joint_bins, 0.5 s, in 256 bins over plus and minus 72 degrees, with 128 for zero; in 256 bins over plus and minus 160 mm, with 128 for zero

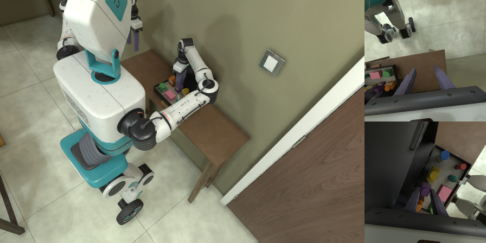R joints 96 7 -94 72 -83 89 142, 503 7 87, 0 0 -100, -97 -23 0, 35. L joints 104 62 -80 108 104 -109 45, 406 306 198, 0 0 -100, 7 100 0, 60. Torso joints 290. Base. Camera -204 -559 980, 48 33 -81, 71 -69 14

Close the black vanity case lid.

139 126 135 122 136 140 126 69 128 128 128 128 128 128 128 119 128 128 128 128
